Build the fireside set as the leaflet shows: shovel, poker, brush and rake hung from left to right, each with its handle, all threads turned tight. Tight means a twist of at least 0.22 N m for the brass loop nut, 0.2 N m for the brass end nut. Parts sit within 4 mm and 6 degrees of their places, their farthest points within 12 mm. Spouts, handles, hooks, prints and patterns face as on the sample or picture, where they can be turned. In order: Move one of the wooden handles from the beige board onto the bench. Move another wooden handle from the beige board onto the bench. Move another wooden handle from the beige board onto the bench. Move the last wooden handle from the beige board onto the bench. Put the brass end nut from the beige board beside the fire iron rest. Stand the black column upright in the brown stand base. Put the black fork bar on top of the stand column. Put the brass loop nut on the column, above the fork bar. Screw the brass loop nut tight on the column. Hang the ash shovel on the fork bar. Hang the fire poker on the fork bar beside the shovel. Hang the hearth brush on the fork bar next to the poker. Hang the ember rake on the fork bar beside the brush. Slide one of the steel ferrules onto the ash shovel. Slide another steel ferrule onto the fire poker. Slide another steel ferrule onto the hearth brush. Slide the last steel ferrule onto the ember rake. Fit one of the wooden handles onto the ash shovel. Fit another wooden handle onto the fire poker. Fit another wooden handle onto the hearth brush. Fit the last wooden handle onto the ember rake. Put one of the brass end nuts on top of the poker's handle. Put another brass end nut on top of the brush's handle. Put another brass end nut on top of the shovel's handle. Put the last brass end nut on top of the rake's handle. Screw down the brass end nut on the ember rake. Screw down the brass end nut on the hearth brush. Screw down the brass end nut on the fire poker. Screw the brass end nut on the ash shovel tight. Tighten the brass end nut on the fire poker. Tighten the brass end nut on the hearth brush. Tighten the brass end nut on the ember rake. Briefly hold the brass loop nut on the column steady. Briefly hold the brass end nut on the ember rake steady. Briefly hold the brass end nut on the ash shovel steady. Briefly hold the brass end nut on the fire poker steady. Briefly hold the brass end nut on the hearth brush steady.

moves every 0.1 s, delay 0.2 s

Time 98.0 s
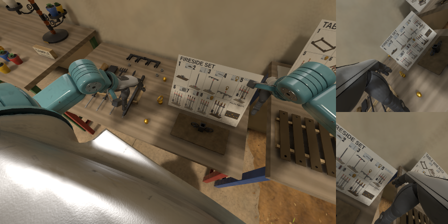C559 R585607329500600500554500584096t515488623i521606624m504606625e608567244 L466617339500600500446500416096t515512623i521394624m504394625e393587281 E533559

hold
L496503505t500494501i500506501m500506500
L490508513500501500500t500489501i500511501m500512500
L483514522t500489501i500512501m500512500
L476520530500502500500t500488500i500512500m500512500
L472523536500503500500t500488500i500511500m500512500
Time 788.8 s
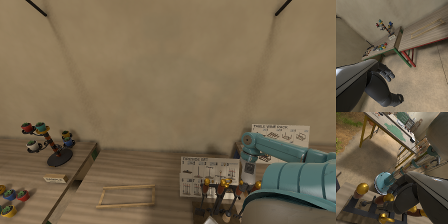C533 R589659345509598517454519413019t514528624i522562626m504563625e609576301 L408682180500600500565500424049t515485624i521421626m504421625e455580127 E459533

R498501501500556500500t503514496e503512469
R498500502500556500500
R499500502500557500500
R499501502500557500500
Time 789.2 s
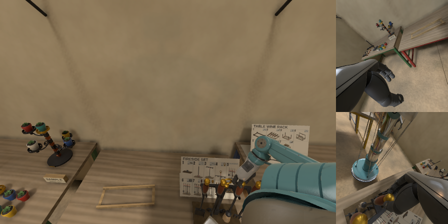C533 R589659345519598505405519476019t515528624i521562626m504563625e610582289 L408682180500600500565500424049t515485624i521421626m504421625e455580127 E459533

R499501502500557500500
R500500502500557500500
R500500503501557500500
R501500503501557500500
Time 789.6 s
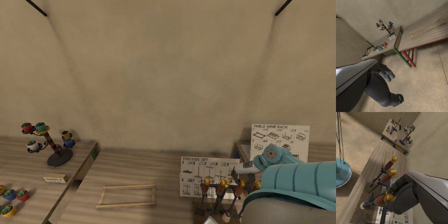C533 R589659346517598489418520554019t515528624i521562626m504563625e609587275 L408682180500600500565500424049t515485624i521421626m504421625e455580127 E459533

R501500502500557501500e473529476
R501501502500557501500
R501500501500557500500
R502500501500557499500
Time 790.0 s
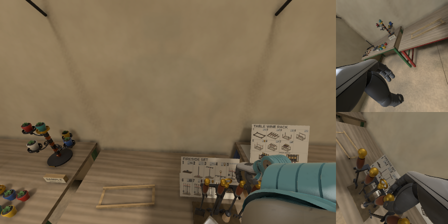C533 R589659346503598481485519597019t515528624i521562626m504563625e602595263 L408682180500600500565500424049t515485624i521421626m504421625e455580127 E459533

R502501500499557500500e460531507
R502501499499558500500e469523515
R502501499499558500500e477516521
R501501499499557499500e476514526
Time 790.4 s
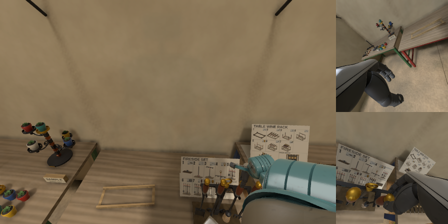C533 R589659347487598485562519576019t515528624i521562626m504563625e585610261 L408682180500600500565500424049t515485624i521421626m504421625e456580127 E459533

R501500498499557499500e478512530
R500500498499557500500
R500500498499557500500e469510536
R500500498499554500500e463508537
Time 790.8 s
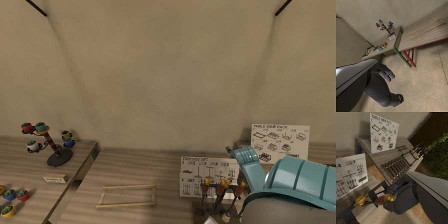C533 R590659347481598500598519505019t515528624i521562626m504563625e575616271 L408682180500600500565500424049t515485624i521421626m504421625e455580127 E459533

R500500499499551500500e445506543
R498500498499535501500t504514496m500497499e450502535
R496500499499515501500
R499500499
